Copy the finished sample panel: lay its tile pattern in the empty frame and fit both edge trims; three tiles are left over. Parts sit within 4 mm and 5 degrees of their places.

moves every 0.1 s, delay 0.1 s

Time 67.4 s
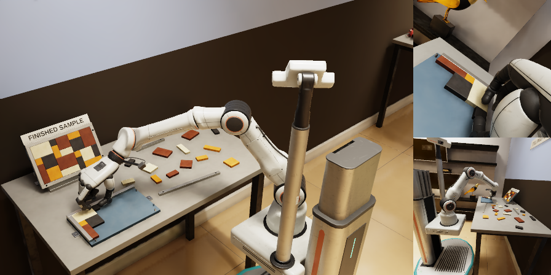C531 R402783581482597484427476436014t525541655i525591657m509562604r486557591l469556581e532695602

Rr500500501l500499502
R501497500
R502491501
R504483503t499498500i499502500l501500501
R513476512501500499500m500500501
R523473523502501498500r500500501
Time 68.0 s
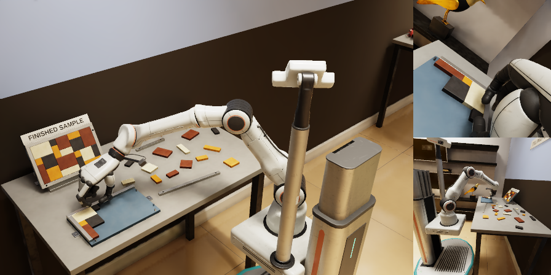C531 R403778582482597484427476436015t524540655i524593657m509562604r486557593l470555584e533694602

R532480531502501497500
R536489537502501497500
R538494539503501496500
R539496539503501495500
R539500538503501495500
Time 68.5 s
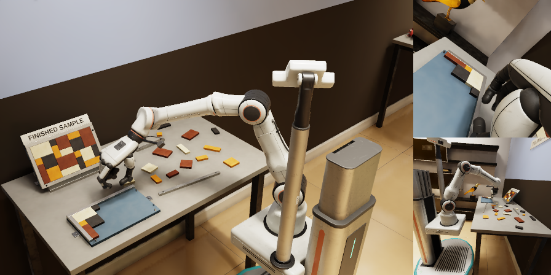C531 R421770601485598489424482437017t524539655i524594657m509561605r486557594l470555584e548686604

R539504540503501495500
R538509538503501495500
R537514538504501495500
R536518537503501496500
R534521535503501496500
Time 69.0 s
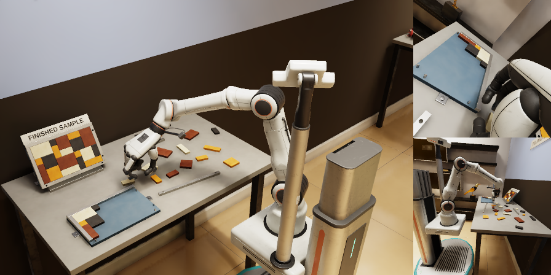C531 R442775621491599494422489439017t524539655i524594657m509561605r486557594l470555584e559682606

R528518527503500496500
R520514519502500496500
R510508510
R504502503
hold
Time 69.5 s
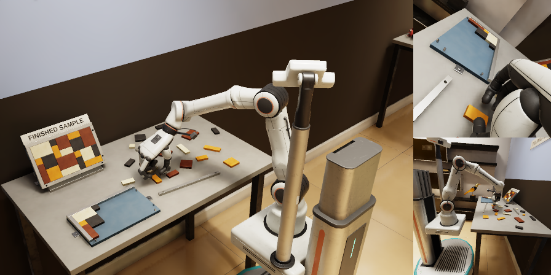C531 R454783632495600496421494439017t524539655i524594657m509561605r486557594l470555584e562681608

hold
R502504499500501500500
R503509499500502500500
R503510499
R502508500t500504500i500497500
